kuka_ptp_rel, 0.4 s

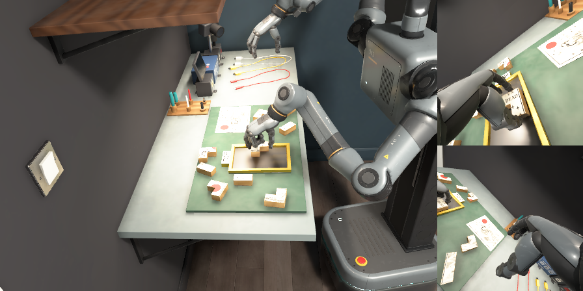R joints 41 146 -23 144 120 -41 38, 431 -301 252, -1 0 -100, 100 0 -1, 73, tips 17 2 124, 28 91 125, 6 92 125, -17 92 121. L joints 42 31 -52 119 20 -96 66, 532 10 50, 0 0 -100, -100 6 0, 36, tips 16 -10 123, 26 -79 125, 6 -45 64, -14 -42 57. Torso joints 563. Camera 701 1010 827, -2 -80 -60, -99 12 -12

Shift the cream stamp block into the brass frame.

R: GRIP(72.9)
L: PTP_REL {A1 -0.44, A2 -0.04, A3 -0.52, A4 -0.35, A5 -0.60, A6 0.67, A7 0.15}
L: GRIP(20.7)
